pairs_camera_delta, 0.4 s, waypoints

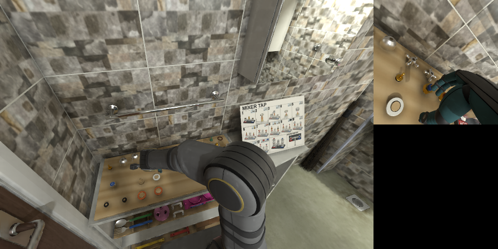R -112 186 674, 3 76 65, 11 -64 76, 44, tips 12 11 105, 20 67 105, 5 67 106. Camera 668, 0 -78 -63

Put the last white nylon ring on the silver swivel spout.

position x=-34 y=+37 z=+11 rotation rx=+0.7 ry=-2.5 rz=+0.1 grip=-1 thumb thumb_x=+0 thumb_y=-1 thumb_z=+0 index index_x=+0 index_y=+0 index_z=+0 middle middle_x=+0 middle_y=+0 middle_z=+0
